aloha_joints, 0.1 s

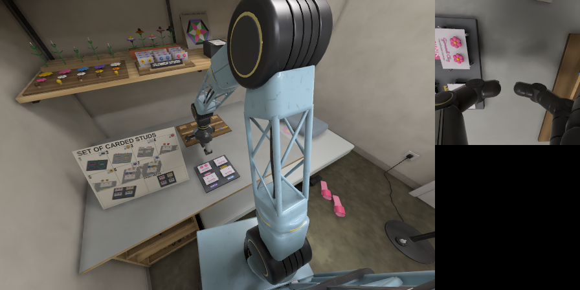R joints -11 20 3 119 -1 39 0, 606 136 850, 5 2 -100, 97 25 6, 19, tips 0 -22 157, 30 124 157, 0 20 160, -30 123 159. Torso joints 344. Base. Camera 18 186 1496, 67 -15 -72, -22 -98 0
[-0.196, 0.341, 0.052, 2.070, -0.019, 0.674, 0.004, 0.12, 0.000, -0.022, 0.157, 0.030, 0.124, 0.157, 0.000, 0.020, 0.160, -0.030, 0.123, 0.159, 0.344, 0.000, 0.000, 0.000]

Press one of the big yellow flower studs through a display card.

[-0.196, 0.424, 0.050, 1.932, -0.023, 0.727, 0.003, 0.13, 0.000, -0.023, 0.158, 0.030, 0.124, 0.158, 0.000, 0.020, 0.160, -0.030, 0.126, 0.156, 0.344, 0.000, 0.000, 0.000]
